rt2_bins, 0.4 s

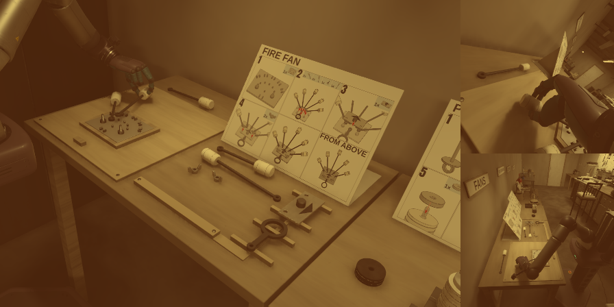R 617 119 49, 15 -35 -93, 38 -85 38, 26, tips 15 25 124, 24 65 126, 7 66 125, -10 43 56, -21 40 52. Base. Camera -189 -896 612, 67 52 -53, 65 -76 7

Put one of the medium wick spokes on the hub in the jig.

0 129 126 127 140 129 124 226 128 128 128 128 128 128 128 128 128 128 128 128 129 127 129 128 128 128
